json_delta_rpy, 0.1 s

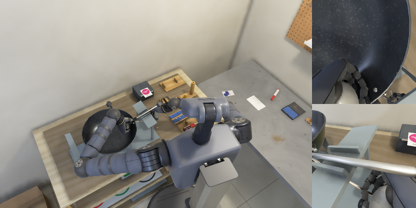R 484 87 92, -36 54 -76, 93 31 -21, 0, tips 18 42 105, 19 56 107, 7 45 63, -11 43 56, -22 42 51. L 459 206 167, 18 -84 -52, 4 -52 85, 0, tips 17 -39 106, 20 -50 107, 7 -44 66, -10 -42 59, -21 -41 53. Base. Camera -417 386 1478, 58 -22 -78, -33 -94 2

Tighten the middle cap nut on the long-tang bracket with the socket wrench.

{"left": {"position": {"x": 0.5, "y": 0.0, "z": 0.0}, "thumb": {"thumb_x": -0.1, "thumb_y": 2.7, "thumb_z": 0.4}, "index": {"index_x": -0.8, "index_y": -4.5, "index_z": 0.9}, "middle": {"middle_x": 0.0, "middle_y": 0.4, "middle_z": 3.3}, "ring": {"ring_x": 0.2, "ring_y": -0.3, "ring_z": 1.5}, "little": {"little_x": -0.1, "little_y": -0.3, "little_z": 1.5}}}
